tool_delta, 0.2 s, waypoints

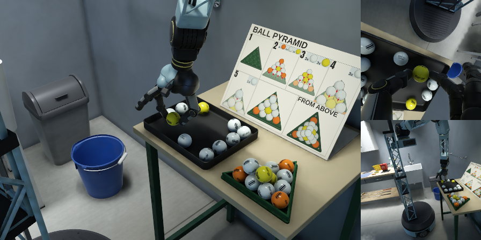R -39 648 987, -16 98 9, -86 -19 47, 37, tips 0 -32 176, 30 106 171, 0 29 178, -30 106 170. Camera 736, -2 56 83, 100 3 0

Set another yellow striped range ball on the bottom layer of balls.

R509463461501499505485t500507498i500492504m500488497r500492505
